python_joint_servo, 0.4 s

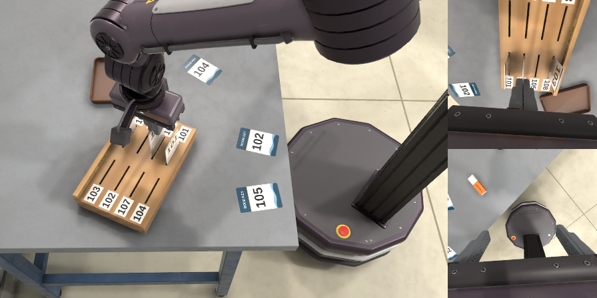R joints 8 -6 -43 104 2 -113 42, 372 56 210, 0 0 -100, 0 -100 0, 110. L joints -4 83 -25 78 -59 7 5, 337 564 118, 4 -14 -99, 96 28 0, 0. Torso joints 887. Camera 4 845 798, 27 -42 -87, -78 -63 6
right.servo_j([0.133, -0.104, -0.757, 1.813, 0.040, -1.980, 0.726])
right.gripper.move(0.110)
left.servo_j([-0.077, 1.455, -0.429, 1.353, -1.036, 0.131, 0.083])
left.gripper.move(0.000)
torso.move(0.887)

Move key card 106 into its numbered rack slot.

left.servo_j([-0.051, 1.415, -0.438, 1.320, -1.046, 0.104, 0.052])
